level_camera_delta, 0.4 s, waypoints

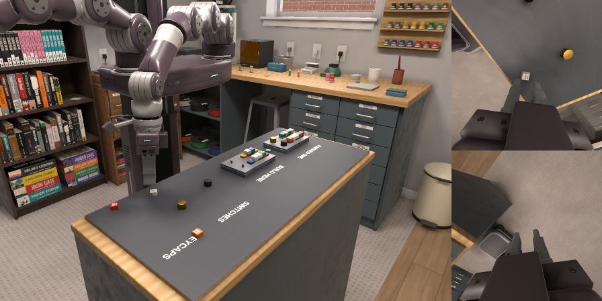R -511 355 508, 0 100 -1, -96 -1 -29, 27. L -187 379 710, -2 99 -11, 19 -11 -98, 27. Base. Camera 1283, 0 40 92, 100 -1 0

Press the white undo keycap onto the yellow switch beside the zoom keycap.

L501515501501501499500 B500500500
